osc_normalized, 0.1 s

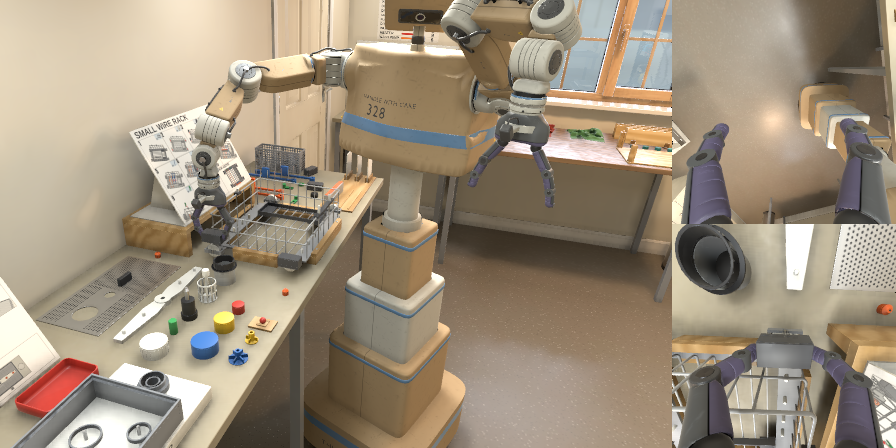R 476 -347 86, -1 0 -100, 36 -93 0, 54, tips 0 -35 146, 0 36 146. L 370 421 397, 0 0 -100, 0 -100 0, 126, tips 0 75 146, 0 -74 147. Base. Camera 1256 679 725, -72 -54 -43, -61 79 3

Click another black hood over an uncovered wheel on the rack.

[-0.001, 0.000, -0.023, 0.000, 0.000, 0.000, 0.38, 0.000, 0.000, 0.000, 0.000, 0.000, 0.000, 0.000, 0.000, 0.000, 0.000, 0.000, 0.000, -1.00, 0.000, 0.000, 0.000, 0.000, 0.000, 0.000, 0.000, 0.000, 0.000]
